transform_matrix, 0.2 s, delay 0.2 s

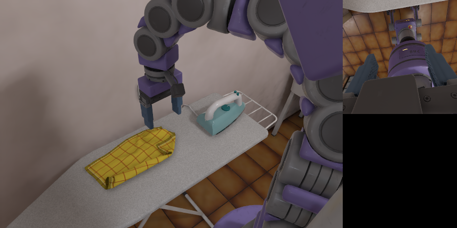R 401 45 1304, -8 -1 -100, 4 -100 0, 79. Base. Camera -17 325 1782, 59 -43 -68, -58 -81 1
matrix: 0.996 0.044 -0.078 0.401 0.044 -0.999 -0.008 0.045 -0.078 0.005 -0.997 1.304; gripper: 0.079
base: 0.000 0.000 0.000

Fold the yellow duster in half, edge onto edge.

matrix: 0.986 -0.157 -0.061 0.453 -0.158 -0.987 -0.005 0.010 -0.059 0.014 -0.998 1.224; gripper: 0.066
